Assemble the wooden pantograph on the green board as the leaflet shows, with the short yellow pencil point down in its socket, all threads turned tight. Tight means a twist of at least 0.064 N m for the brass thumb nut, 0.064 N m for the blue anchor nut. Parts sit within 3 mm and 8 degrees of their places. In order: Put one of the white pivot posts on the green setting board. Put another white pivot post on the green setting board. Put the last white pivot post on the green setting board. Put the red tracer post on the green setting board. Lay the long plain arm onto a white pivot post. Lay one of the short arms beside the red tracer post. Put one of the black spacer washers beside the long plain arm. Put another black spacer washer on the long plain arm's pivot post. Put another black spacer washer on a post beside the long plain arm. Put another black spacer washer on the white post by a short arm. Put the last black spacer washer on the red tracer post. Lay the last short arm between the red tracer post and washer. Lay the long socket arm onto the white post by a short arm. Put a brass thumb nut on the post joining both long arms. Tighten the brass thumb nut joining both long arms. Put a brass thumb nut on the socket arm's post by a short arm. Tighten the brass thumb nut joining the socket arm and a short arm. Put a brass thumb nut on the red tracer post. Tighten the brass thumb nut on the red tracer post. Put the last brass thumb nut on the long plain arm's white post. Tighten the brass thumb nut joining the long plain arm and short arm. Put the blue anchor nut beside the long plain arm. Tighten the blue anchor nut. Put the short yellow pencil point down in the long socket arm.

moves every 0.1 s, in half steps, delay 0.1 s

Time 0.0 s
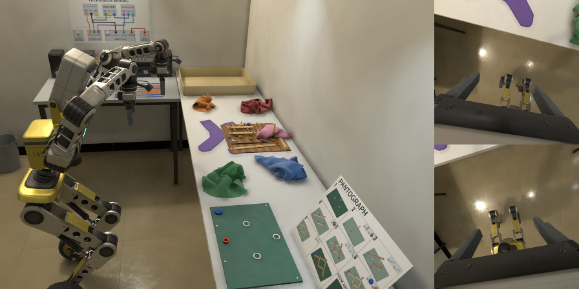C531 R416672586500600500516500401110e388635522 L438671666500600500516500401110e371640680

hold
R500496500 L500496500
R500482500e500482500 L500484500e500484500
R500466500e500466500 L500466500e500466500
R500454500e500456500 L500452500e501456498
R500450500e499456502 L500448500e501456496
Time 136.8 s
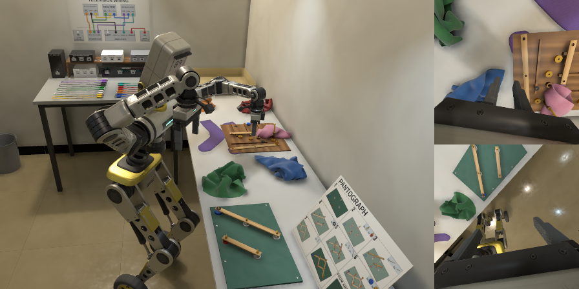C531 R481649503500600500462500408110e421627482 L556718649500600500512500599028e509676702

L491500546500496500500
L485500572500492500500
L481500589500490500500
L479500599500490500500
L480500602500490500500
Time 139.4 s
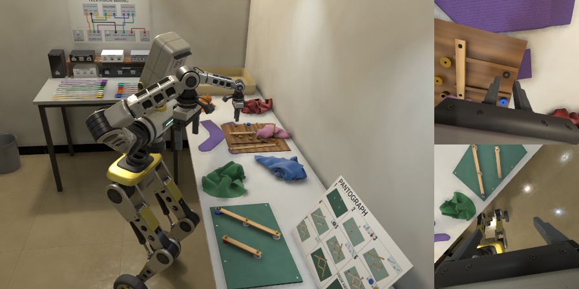C531 R481649503500600500462500408110e421627482 L539739728500600500485500599028e469668717

L503552499
L500546500
L500528500
L500512500
L500504500
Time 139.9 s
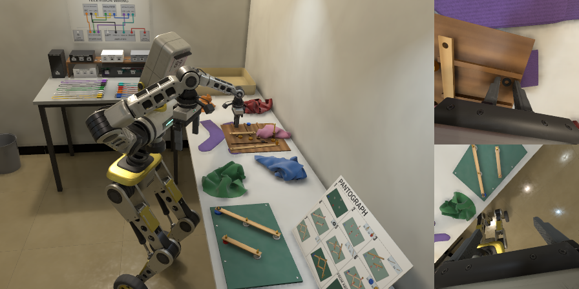C531 R481649503500600500462500408110e421627482 L540749728500600500484500599028e473669717

hold
hold
L500500500500500500491
hold
hold
hold
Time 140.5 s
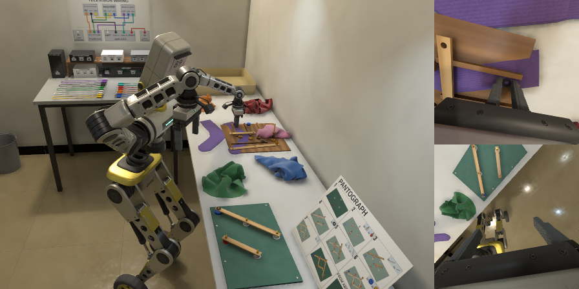C531 R481649503500600500462500408110e421627482 L540750728500600500484500599020e473669717

L500500500500500500494
hold
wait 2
L500478500
L500450500
L500424500e482494502
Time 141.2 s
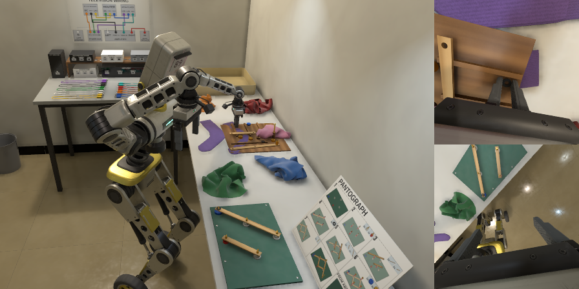C531 R482649503500600500462500408110e421627482 L540748728500600500484500599019e472669717

L501406498e482498502
L503400486e485496501
L506404468499502502500e500498500
L512428440501512503500
L519454417502522501500
